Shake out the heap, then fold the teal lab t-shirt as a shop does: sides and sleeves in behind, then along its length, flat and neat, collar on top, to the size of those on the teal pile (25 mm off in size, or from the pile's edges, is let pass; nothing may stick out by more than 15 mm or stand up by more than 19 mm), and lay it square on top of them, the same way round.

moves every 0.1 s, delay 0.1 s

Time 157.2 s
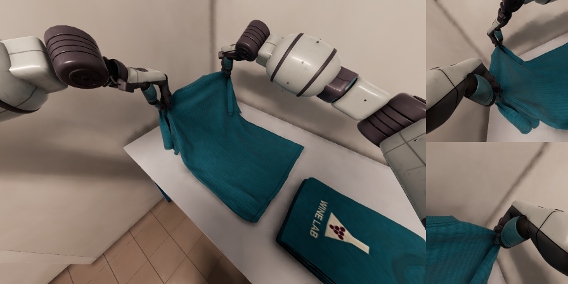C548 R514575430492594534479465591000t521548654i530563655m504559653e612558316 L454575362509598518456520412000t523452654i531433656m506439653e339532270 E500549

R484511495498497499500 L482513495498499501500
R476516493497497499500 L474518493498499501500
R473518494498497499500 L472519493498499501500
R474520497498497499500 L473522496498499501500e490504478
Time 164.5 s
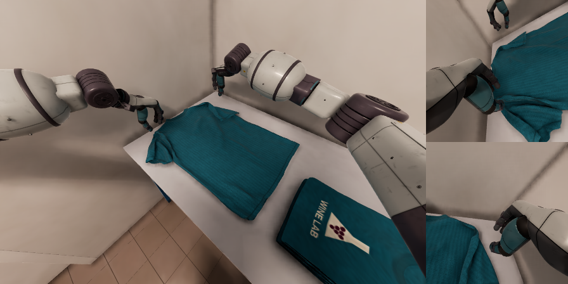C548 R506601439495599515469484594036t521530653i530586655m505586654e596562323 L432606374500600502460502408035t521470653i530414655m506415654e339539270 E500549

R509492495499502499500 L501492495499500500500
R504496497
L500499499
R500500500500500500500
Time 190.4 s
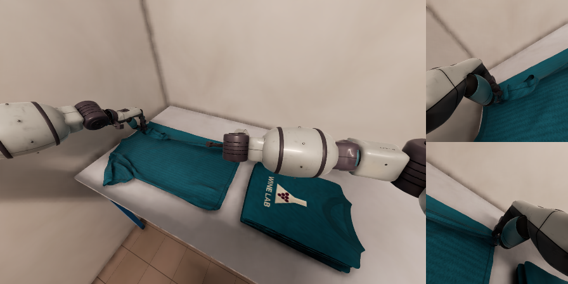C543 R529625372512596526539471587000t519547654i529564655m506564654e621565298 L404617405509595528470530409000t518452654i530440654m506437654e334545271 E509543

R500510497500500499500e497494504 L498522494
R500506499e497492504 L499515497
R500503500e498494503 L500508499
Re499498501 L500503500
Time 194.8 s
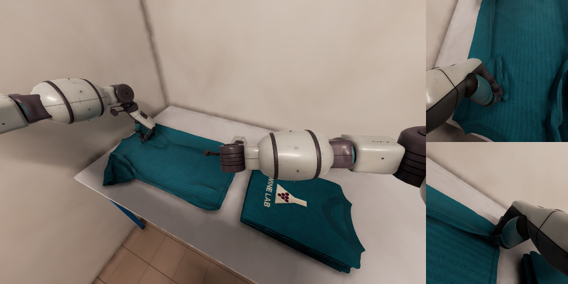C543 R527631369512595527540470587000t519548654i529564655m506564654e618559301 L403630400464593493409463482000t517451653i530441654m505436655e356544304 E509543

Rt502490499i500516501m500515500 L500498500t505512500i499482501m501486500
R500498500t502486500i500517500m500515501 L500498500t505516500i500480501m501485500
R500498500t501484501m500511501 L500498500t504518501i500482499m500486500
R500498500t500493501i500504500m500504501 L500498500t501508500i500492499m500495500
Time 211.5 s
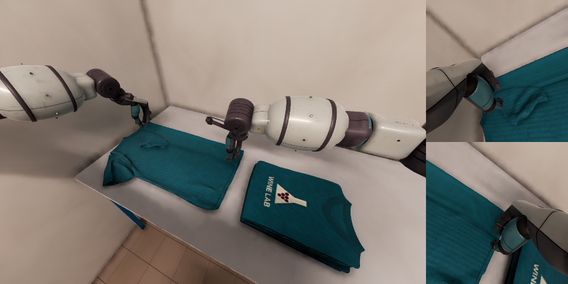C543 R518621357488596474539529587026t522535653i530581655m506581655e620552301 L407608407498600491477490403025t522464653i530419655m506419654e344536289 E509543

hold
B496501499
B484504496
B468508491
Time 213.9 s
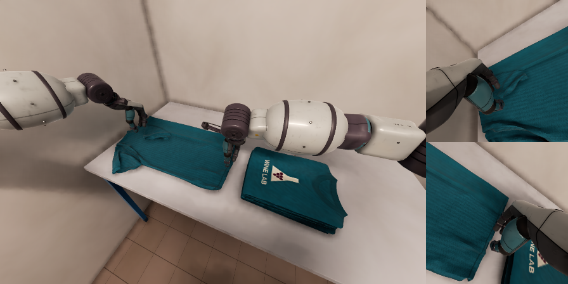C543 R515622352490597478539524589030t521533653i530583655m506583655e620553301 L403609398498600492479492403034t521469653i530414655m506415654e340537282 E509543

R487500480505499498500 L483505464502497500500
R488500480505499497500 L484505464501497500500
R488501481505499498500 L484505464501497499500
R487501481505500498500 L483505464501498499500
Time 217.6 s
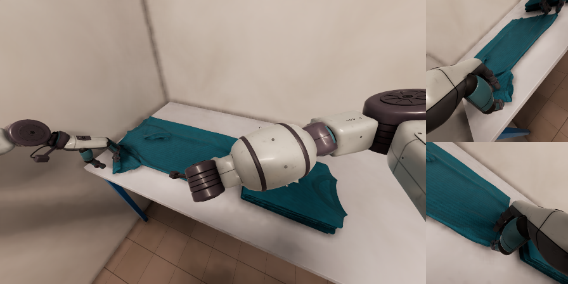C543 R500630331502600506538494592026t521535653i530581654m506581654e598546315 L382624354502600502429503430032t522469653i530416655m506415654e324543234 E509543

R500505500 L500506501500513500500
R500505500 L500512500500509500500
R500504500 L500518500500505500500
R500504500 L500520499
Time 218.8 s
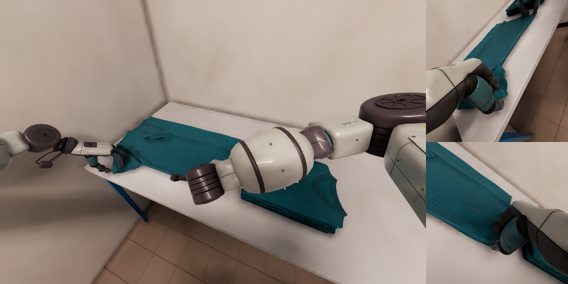C543 R500634331502600506538494592026t521535653i530581654m506581654e598547315 L382634354503600502417503444032t522469653i530416655m506415654e325543241 E509543

L501499500
hold
hold
R501501500
hold
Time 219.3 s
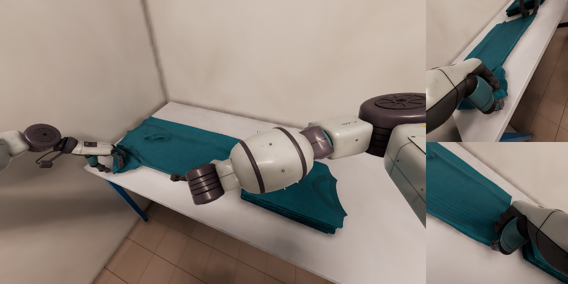C543 R500634331502600506538493592026t521535653i530581654m506581654e598548315 L382633354503600502417503444032t522469653i530416655m506415654e325543241 E509543

L500501500
R500501500 L500502500
L500502500
R500502500 L500502500
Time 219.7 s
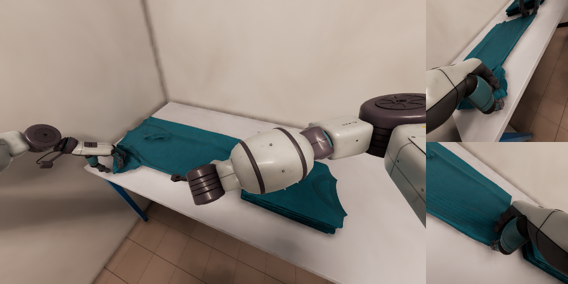C543 R501634331502600506538494592026t521535653i530581654m506581654e598548315 L382634354503600502417503444032t522469653i530416655m506415654e325543241 E509543

R500502500 L500502500
R500503500 L500503500
L500503500
R500502500 L500503500
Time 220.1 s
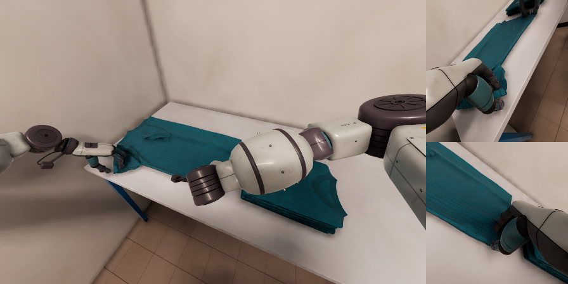C543 R501635331502600506538494592026t521535653i530581654m506581654e598548315 L382635354503600502417503444032t522469653i530416655m506416654e325543241 E509543

hold
Li500499500
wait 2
R499501500 L500502500500500499500m499500501
R500502501t500499500 L499503500502500496500
R500502501 L499503499503500495500
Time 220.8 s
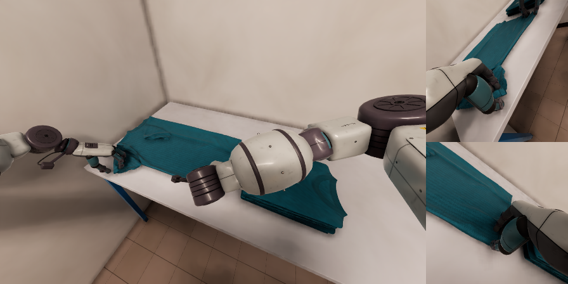C543 R501635331502600506538494592026t521535653i530581654m506581654e598549315 L382635354504600502417504444032t521469653i530416655m506416654e325543241 E509543

R500503500 Li500499500m500499501
L499504500
Rt500499500
hold
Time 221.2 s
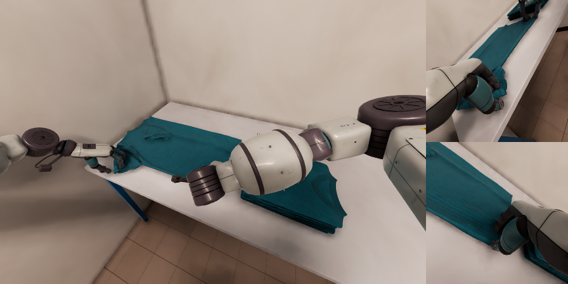C542 R501635331502600506538494592025t521536653i530581654m506581654e598549315 L382635354508600505417509445032t521468653i530415655m505416655e325543240 E509543

Rt500498500 Li500501500
R500502501501500499500
Lm501499499
Rt500499500i500501500
Rt500503500i500499500m500499500
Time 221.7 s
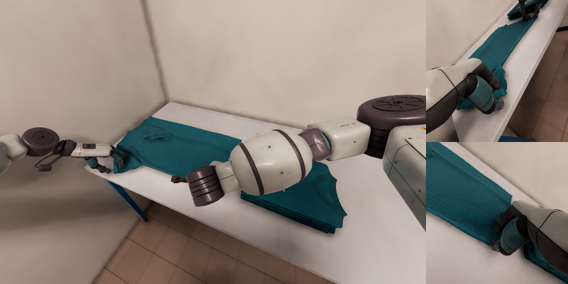C542 R501635331503600507538493592026t521535653i530581654m506581654e598549315 L382635354507600504417509445032t522468653i530416655m506416655e325543240 E509543

Rt501507499i500496500m500498500
Rt501516496i499491497m500496498 Lt500497500i500504500m500503500
R500503501t503526492i499484495m500491497 Lt500496500i500505500m499504500
Rt503528489i499482493m500490496 Li500505500
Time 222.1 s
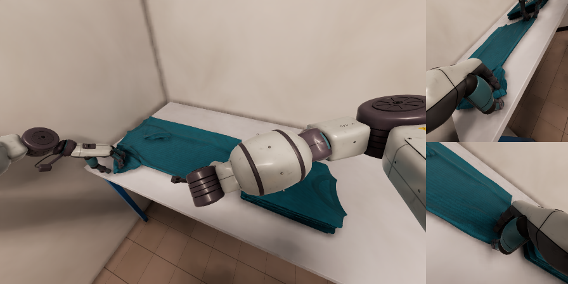C542 R501636331503600507538493592017t522541652i530577654m506579654e598549315 L382635354507600504417509445031t522468653i530417655m506416654e325543240 E509543

Rm500492498 L500503500t500495500i500506500m500504500
R500502501t502518492i500486495m500494498 Li500505500m500504500
R500503501t502519492 Lt500495500i500506500m500504500
R500503500t502519492i500484495m501493498 Lt500495500i500506500m500504501
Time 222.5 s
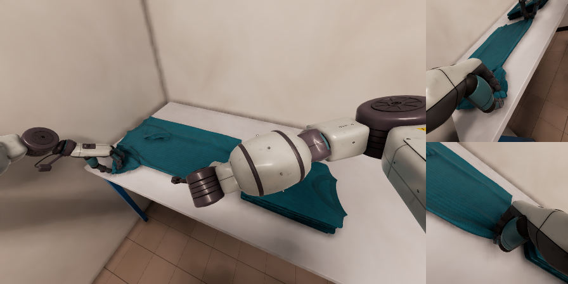C542 R501636331503600507538493592000t523553649i529572652m506572652e598549315 L382635354507600504417509445022t522465653i530424655m506421654e325543240 E509543

R500503500t502520491 Lt500495500i500506500m500504501
Rt502521491i500483494m501493498 Lt500495500i500506500m500505500
Ri500483494m500493498 L500504501t500495500i500507500m500506500
Rt502522490i500482493 Lt500495500i500507500m500506500
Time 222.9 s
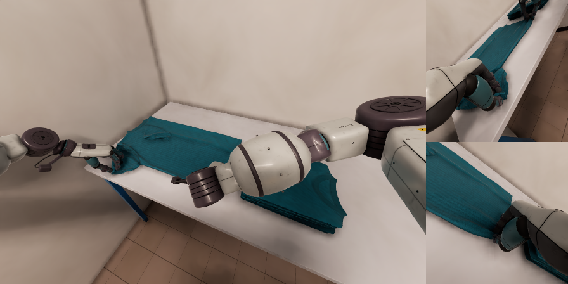C542 R501636332503600507538492592000t523552649i529571653m506571652e598549315 L382635354508600505417509445011t522460653i530430655m506426655e325543240 E509543

Rt502523490m500492497 Lt500494500i500507499m500505500
Lt500494500m500506500
Rt502524490i499482493 Lt500493500i500504499m500505500
Ri499481493m501492497 Lt500492499m500505500
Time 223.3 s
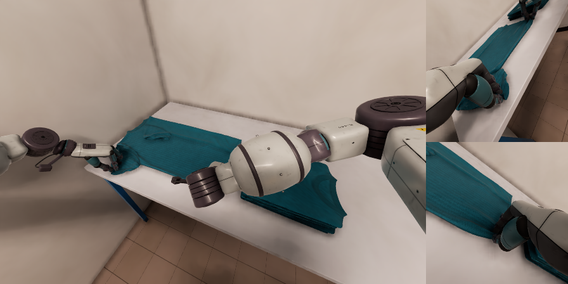C542 R501636332503600507538492592000t523552650i530571653m506570652e597549315 L382635355508600505417509445001t522456654i530436655m506433655e325543240 E509543

Rt502524489 L499504500t500495499i500504499m500501500
R500503500t502525489i500480492m501491497 Lt501482494i499513496m500505498
Ri500480492 Lt503469488i498521491m501509495
Lt504461482i498527487m501512493
Rt502526488i500479491m500491496 L500503500
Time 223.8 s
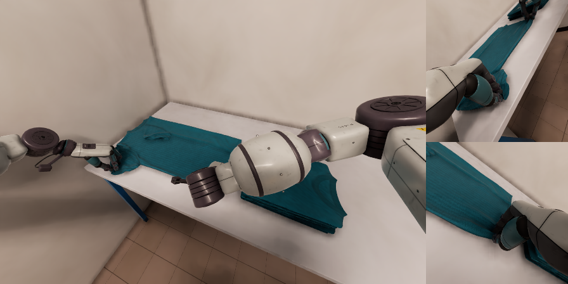C542 R501636332503600507538492592000t523552651i529571654m506569653e597549315 L382635354508600505417509445000t522453654i532436655m506438654e325543240 E509543

R500503500499500500500 L500503500i494525488m501509495
hold
hold
L499504500
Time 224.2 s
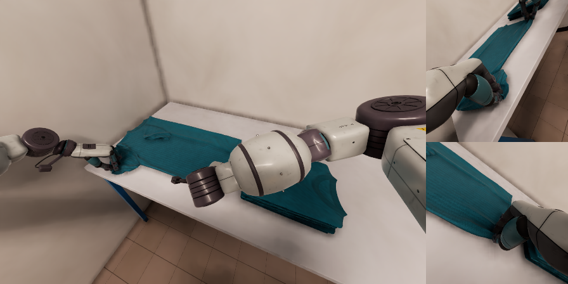C542 R501636331503600507538493592000t523552651i530571654m506569653e598549315 L382635354508600505417509445000t521451654i531437655m506439653e325543240 E509543

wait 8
L499502500
R500502500 L498500500
R500501500 L498497499
R500500499500500500500 L497494499
R500499499 L496493499
R500498498m501491496 L496493498500498500500
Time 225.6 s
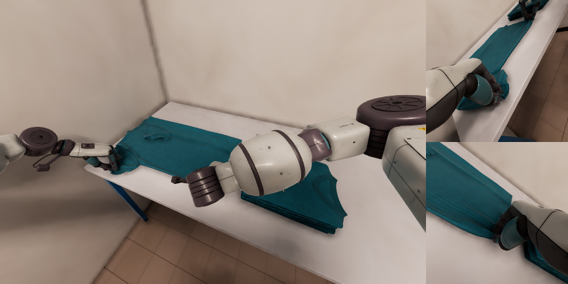C543 R501636331503600507538493592000t523552651i530571654m506569653e598549315 L382634354508600505417509445000t521451654i531437655m506439653e325543239 E509543

R500496499 L495495498500497500500
R499496499501500499500 L495497497500496500500
R499496499t502527488 L495498497500496500500
R499497498 L494498497501496500500
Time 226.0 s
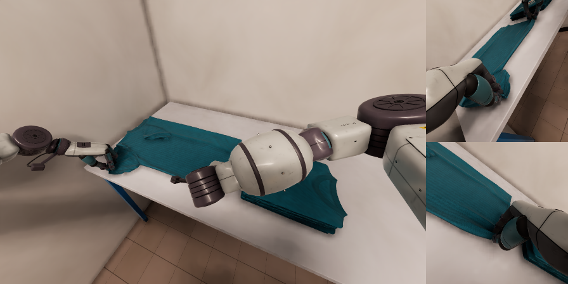C543 R501634331503600507538492592000t523552651i530571654m506568653e597548315 L380632353508600505419509442000t521451654i531437655m506439653e324543236 E509543

R500496499e499494501 L494498497501496500500
R501496499501500500500i499478491m500491496e497488502 L494498497500496500500
R500496499e495484503 L495498498500496500500
R500496499e494483503 L495498498500496500500
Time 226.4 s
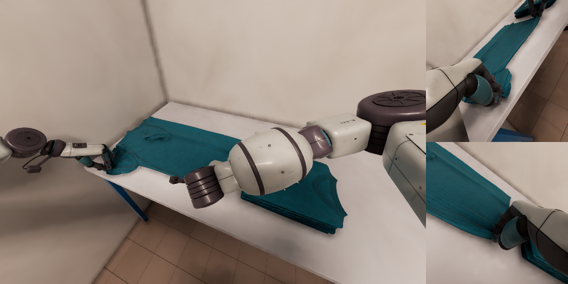C543 R501633330504600508538491592000t523552651i529571654m506568653e596546316 L377631352507600506423509437000t521451654i531437655m506439653e324543232 E509543

Rm501491496e496489502 L496499498500497500500
R500498499t503528487
L499500499
hold
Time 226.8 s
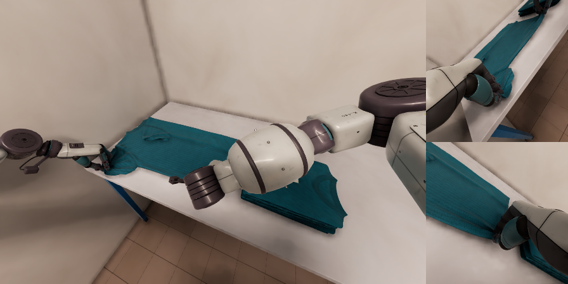C543 R501632330504600509538491592000t522552651i527571654m506567653e595541317 L376630351507600506425510434000t521451654i531437655m506439653e324543230 E509543

Ri502477491
hold
hold
Rm500491496
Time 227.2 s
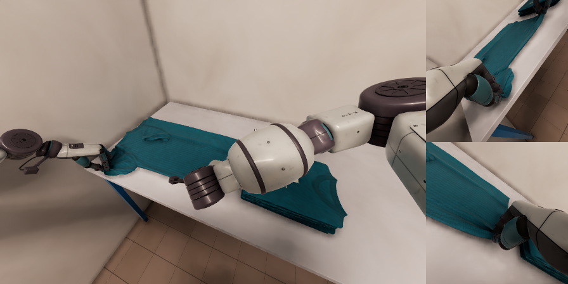C543 R501632330504600509538491592000t524552651i530570654m506566653e595541317 L376630351507600506425510434000t521451654i531437655m506439653e324543230 E509543

R500499500 L500500500500499500500
hold
Rt502529486
Ri498477490
hold
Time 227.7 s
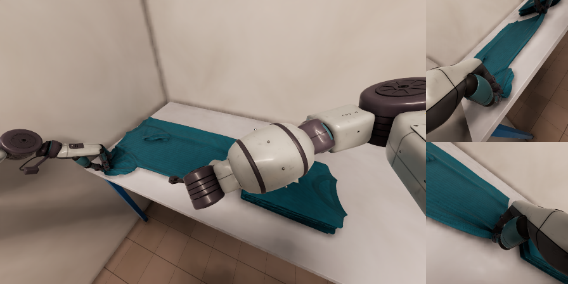C543 R501631330504600509538491592000t524552651i531570654m506565652e595541317 L376630351507600506426510434000t521451654i531437655m506439653e324543230 E509543

hold
hold
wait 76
L500499500
R500498500 L500495500
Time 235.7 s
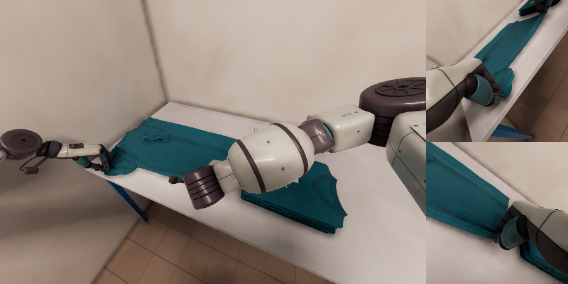C543 R501632330504600509538491592000t521552651i525570654m505565653e595541317 L376630351507600506426510434000t521451654i531437655m506439653e324543230 E509543

R500496500 L500490501
R501493501 L501484503500498500500
R501492502499500500500 L502481506499497500500
R501491503498500501500 L504478509498495500500
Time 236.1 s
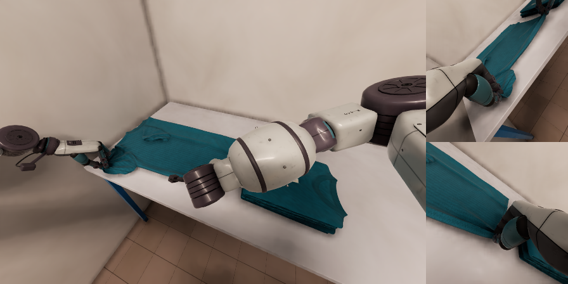C543 R501630330504600509538491592000t521552651i525570654m505565653e595540316 L376625352507600506427510432000t521451654i531437655m506439653e324542229 E509543

R502491504497500501500 L505479511497494500500
R503491505497500501500 L506479514497492500500
R503491506497500502500 L507480517496491501500
R503492507496500502500 L508481520496489501500
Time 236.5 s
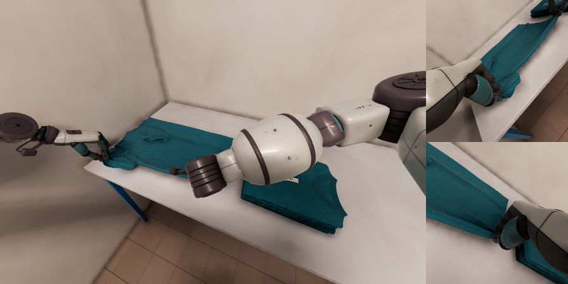C543 R501626332502600505538495592000t521552651i525570654m505565653e598537315 L378617356507600503434507425000t521451654i531437655m506439653e324542231 E509543

R504493508495500502500 L509482522495488501500
R504493509495500502500 L510483524495486501500
R504493509495500502500 L511485527494485501500
R505494510494500503500 L511487528494484501500
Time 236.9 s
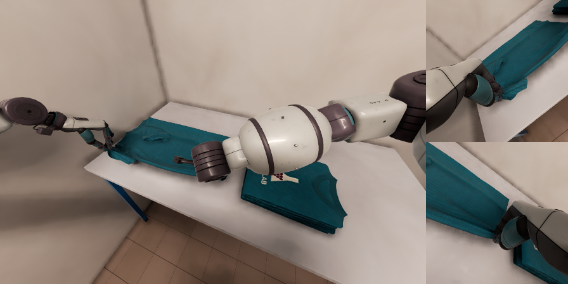C543 R503623335500600498538502593000t521552651i525570654m505565653e603535313 L382609365506600496448500414000t521451654i531437655m506439653e325541240 E509543

R505495510493500503500 L512488530494484501500
R505496511493500503500 L513490531494483501500
R505496511494500503500 L513491532493482501500
R505497512494500503500 L513494532493481501500
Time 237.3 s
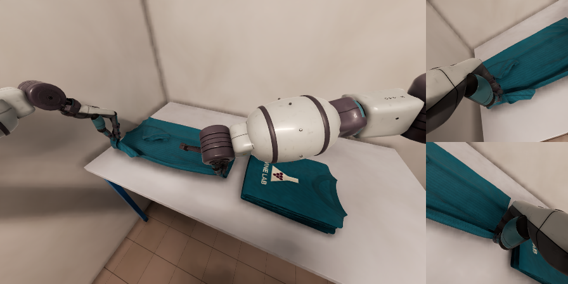C543 R505621338496599488538512592000t521552651i525570654m505565653e608534310 L387605378507599488470491405000t521451654i531437655m506439653e328541254 E509543

R505498512493500503500 L513495533493481502500e514495541
R506499511493500503500 L513498533493482502500e517492543
R506499511493500503500 L513499534493482502500
R505500512493500503500 L513503533493482501500
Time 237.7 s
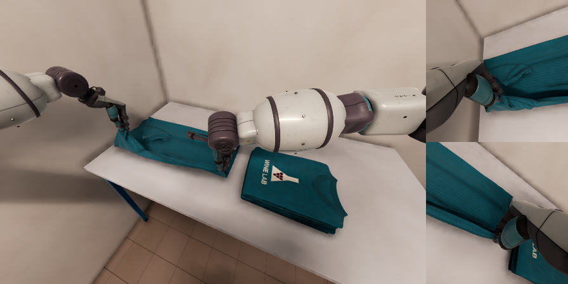C543 R507620343492597479537522590000t521552651i525570654m505565653e611533308 L392603391511597479495480402000t521451654i531436655m506439653e334539271 E509543

R505501512493500503500t504529487 L513505532493482501500
R505502511494500503500 L512508530493482502500
R505502511494500503500 L511508530493483502500
R505503510494500503500m501492496 L511510528494484502500e525496534
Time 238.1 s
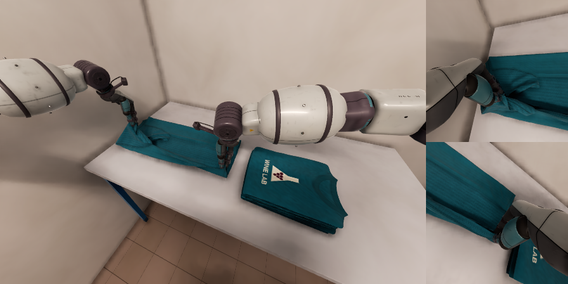C543 R508620347488595470536533588000t521552651i525571654m505565653e614535306 L397604403516595472521469407000t521451653i531436655m506439653e343538288 E509543

R504504509494500503500 L510512526495485501500
R504505508495500503500 L509514524495486501500
R504507507496500502500 L508516522495487501500
R503507507496500502500t504529486 L508517520496488501500
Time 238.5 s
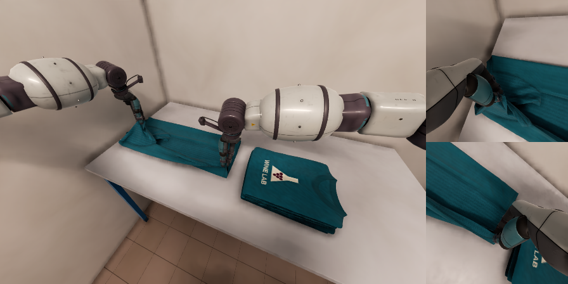C543 R510622350484591462534541585000t521552652i525571654m506565653e615538306 L402610414522592468540462417000t521451653i531436655m506439653e354538302 E509543

R503507507496500501500 L507518518496490501500
R502507505497500501500 L506519515497492501500
R502508504498500501500 L505520512498493501500
R501509503498500501500 L503520509498494501500e514504512
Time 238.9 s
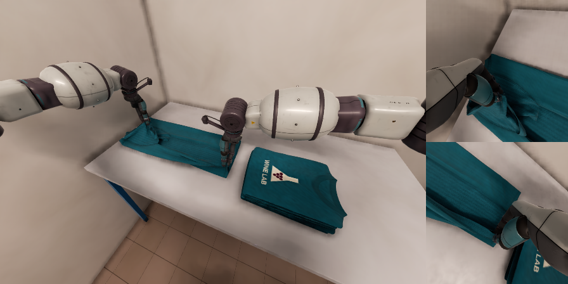C543 R511625353483589457533546582000t521552652i525571654m506565653e615540306 L405617421525591466551458425000t521451653i531436655m506439653e363541311 E509543

R501508502e499502501 L503521506499496501500
R501506501 L502517504
R501504501 L500513502500499500500
R500503500 L499506501
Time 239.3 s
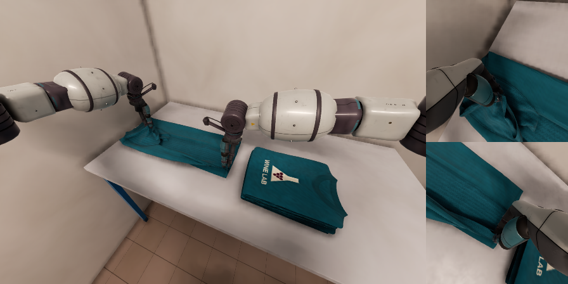C543 R511628353483588456533547582000t521552652i525571654m506565653e615541306 L406625423526590466555457428000t521451653i531436655m506439653e368543315 E509543

L500502500
hold
hold
hold
R500500500499500500500
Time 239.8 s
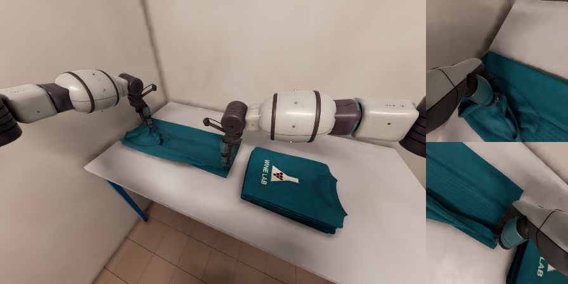C543 R511628353483588456533547582000t521552652i525571654m506565653e615541306 L406626424527590466555457429000t521451653i531436655m506439653e368544315 E509543

hold
R500500501 L500501501
R500501501501500500500 L499502503500501500500
R500502501 L499503505500502500500
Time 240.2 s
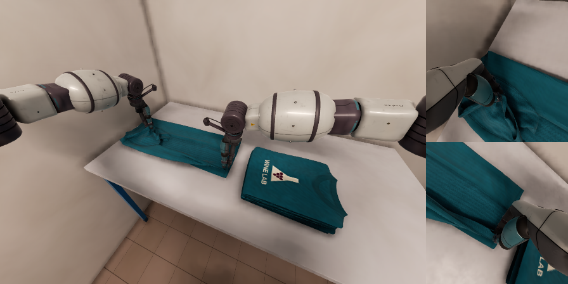C543 R511628353483588455533548581000t521552652i525571654m506565653e614541306 L406626424527590466555457429000t521451653i531436655m506439653e368544315 E509543

R501502501501501500500 L498503507500503501500
R501502502501501500500 L498504508500504501500
R501503502502500499500 L498504508500504500500
R501504501 L498505508500503500500
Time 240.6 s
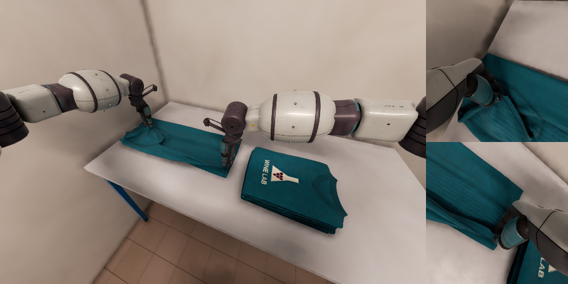C543 R512629354482589457534547582000t521552652i525571654m506565653e615542306 L405627426525590465552457426000t521451653i531436655m506439653e371545317 E509543

R501503501 L497504507500503500500
R501502501501500500500 L498503506
R501501501 L499501505500502500500
hold
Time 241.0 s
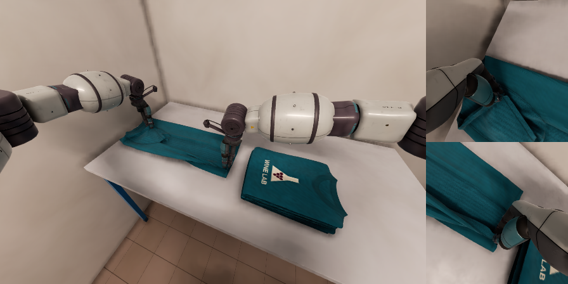C543 R512630355483589459534545583000t521552652i525571654m506565653e615542306 L404629429523590464549457424000t521451653i531436655m506439653e373546319 E509543

hold
hold
hold
hold
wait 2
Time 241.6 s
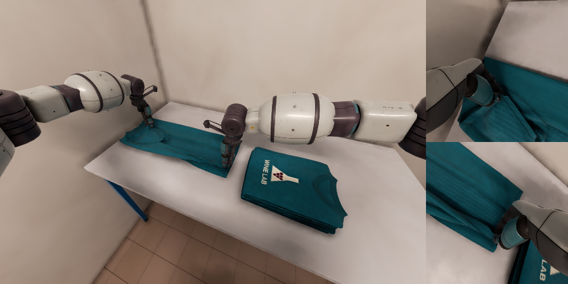C543 R512631355483590459534544583000t521552652i525571654m506565653e615542306 L404629430523590463548457424000t521451653i531436655m506439653e374546320 E509543

R499501500503500499500 L502501499502500502500
R498501500506500497500 L504502498505500503500
R498501499507500497500 L505502497506500503500
R498501499506500497500 L504501497506499503500
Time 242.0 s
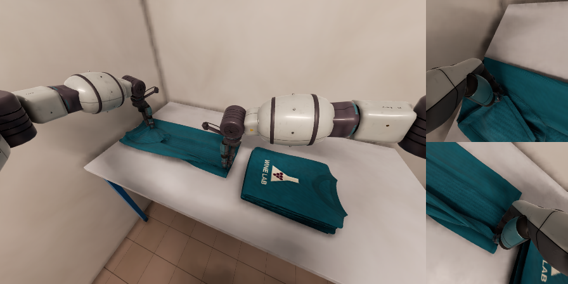C543 R512631355485592464535539585000t521552652i525571654m506565653e614542306 L405629429520592467549461422000t521451653i531436655m506439653e372546318 E509543

R499501499504500498500 L503501498
L502501499501500501500
hold
hold
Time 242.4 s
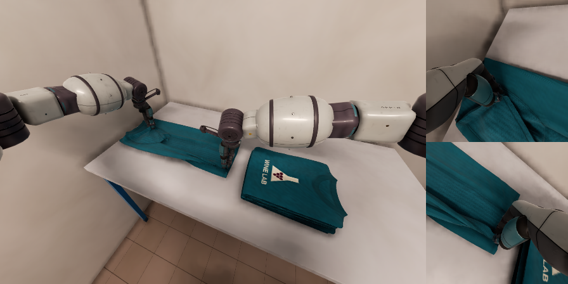C543 R511631355487594468536534587000t521552652i525571654m506565653e614541307 L406630429518594471550466421000t521451653i531436655m506439653e370546317 E509543

hold
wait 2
R500499500t504526488i504478491m501493497 L500499500t504467485i497524489m501507496
R500498500t502512495i504488495m501501499 Lt503483493i498507497m500498499
Rt500493500i503502499m500510501 L500498500t501503498i499492499m500487501
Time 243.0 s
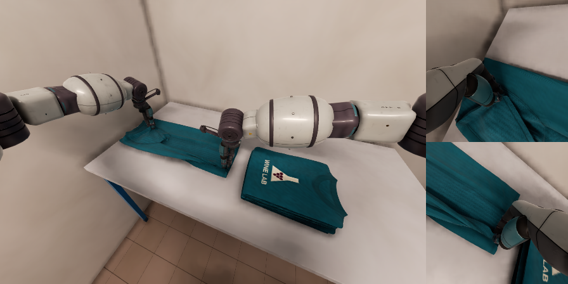C543 R511631355487594468536534587000t523552652i527571655m506565653e614541307 L406630429518594471550466421000t521451653i531436655m506439653e370546317 E509543

R500498500t498485502i501508500m500514502 L500498500t501512500i499485500m500485501
R500498500t498483502i501509500m500513501 L500497500t502515500i499481500m500484501
R500497500i501508501m500507501 L499498500t501512501i500489499m500491501
R500498500t500496500i500503500m500502500 L499498500t500504500i500498499m500497500
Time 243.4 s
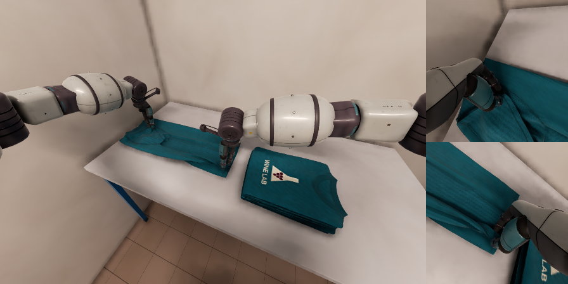C543 R511630355487594468536534587020t521538653i530578654m506579654e614541307 L406629429518594471550466421021t522462653i530420655m506422654e370545317 E509543

R500498500 L500498500
R500498500t500501500i500499500m500499500 L500497500m500501500
R500498500 L500498500
L500499500
